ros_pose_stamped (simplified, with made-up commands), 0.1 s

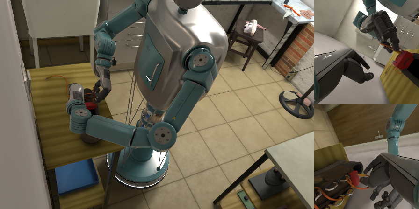R 390 78 185, 54 16 -83, -16 98 9, 7, tips 15 31 124, 16 62 125, 7 43 74. L 484 62 206, 19 -63 -75, 27 77 -58, 7, tips 15 -31 124, 15 -62 125, 7 -44 74. Base. Camera 604 781 1010, -42 -54 -73, -89 38 23
right_pose: {position: {x: 0.3899, y: 0.0782, z: 0.1846}, orientation: {x: -0.065, y: 0.954, z: 0.067, w: 0.285}}
right_gripper: {position: 0.0065}
right_thumb: {thumb_x: 0.0149, thumb_y: 0.0312, thumb_z: 0.1241}
right_index: {index_x: 0.0155, index_y: 0.0621, index_z: 0.1251}
right_middle: {middle_x: 0.0066, middle_y: 0.0434, middle_z: 0.0744}
left_pose: {position: {x: 0.4836, y: 0.0620, z: 0.2063}, orientation: {x: 0.098, y: 0.931, z: -0.324, w: 0.135}}
left_gripper: {position: 0.0066}
left_thumb: {thumb_x: 0.0153, thumb_y: -0.0314, thumb_z: 0.1239}
left_index: {index_x: 0.0155, index_y: -0.0620, index_z: 0.1252}
left_middle: {middle_x: 0.0065, middle_y: -0.0439, middle_z: 0.0742}
base: {forward: 0.0000, left: 0.0000, turn_left: 0.000}

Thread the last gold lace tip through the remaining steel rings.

right_pose: {position: {x: 0.3875, y: 0.0770, z: 0.1891}, orientation: {x: -0.065, y: 0.954, z: 0.067, w: 0.285}}
right_gripper: {position: 0.0055}
right_thumb: {thumb_x: 0.0149, thumb_y: 0.0314, thumb_z: 0.1242}
right_index: {index_x: 0.0150, index_y: 0.0621, index_z: 0.1251}
right_middle: {middle_x: 0.0066, middle_y: 0.0430, middle_z: 0.0740}
left_pose: {position: {x: 0.4836, y: 0.0619, z: 0.2062}, orientation: {x: 0.098, y: 0.931, z: -0.324, w: 0.135}}
left_gripper: {position: 0.0065}
left_thumb: {thumb_x: 0.0153, thumb_y: -0.0314, thumb_z: 0.1238}
left_index: {index_x: 0.0154, index_y: -0.0619, index_z: 0.1251}
left_middle: {middle_x: 0.0065, middle_y: -0.0440, middle_z: 0.0743}
base: {forward: -0.0001, left: 0.0001, turn_left: 0.000}
